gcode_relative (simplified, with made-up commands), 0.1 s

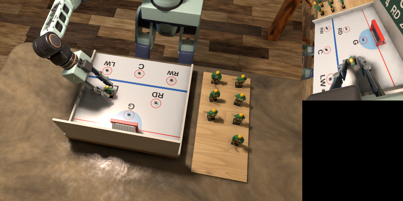R 521 -150 93, -2 51 -86, 100 3 -1, 40. Camera 970 152 992, -43 -12 -90, -21 98 -3

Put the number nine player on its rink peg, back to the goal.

G91 G1 X0.2 Y-0.9 Z3.9
